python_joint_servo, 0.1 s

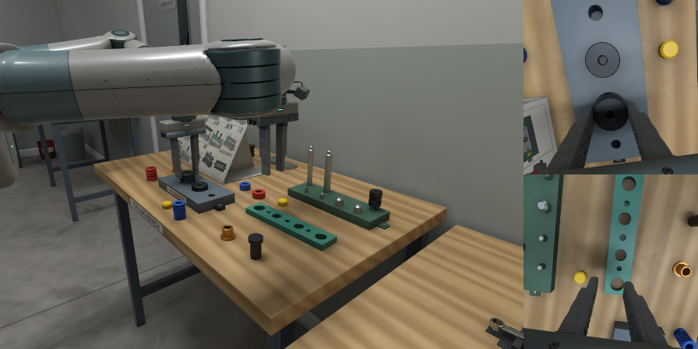R joints 93 41 -89 92 -88 93 -43, 658 -259 134, 0 0 -100, -100 -6 0, 38. L joints 103 20 -112 107 97 -70 -3, 549 41 64, 0 0 -100, -100 -6 0, 49. Torso joints 663. Base. Camera 160 -897 399, 55 77 -33, 81 -59 0
right.servo_j([1.619, 0.717, -1.546, 1.600, -1.541, 1.627, -0.752])
right.gripper.move(0.038)
left.servo_j([1.794, 0.340, -1.957, 1.866, 1.684, -1.214, -0.046])
left.gripper.move(0.049)
torso.move(0.663)
base.move(0.000, 0.000, 0.000)

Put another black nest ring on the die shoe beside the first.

left.servo_j([1.791, 0.340, -1.958, 1.864, 1.682, -1.213, -0.046])
left.gripper.move(0.039)
